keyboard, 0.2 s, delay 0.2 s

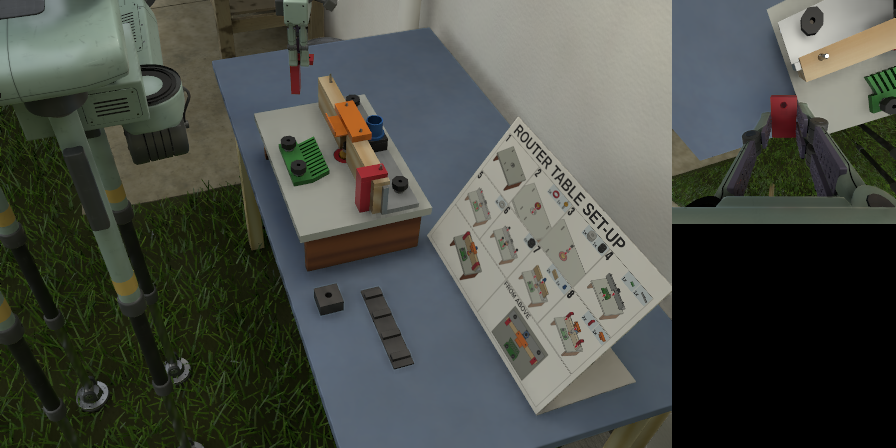R -79 783 1326, 0 100 1, -7 1 -100, 30. Base. Camera 1030, 0 71 70, 100 -1 0

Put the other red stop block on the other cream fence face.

> d8 r6 s18 q6 x10
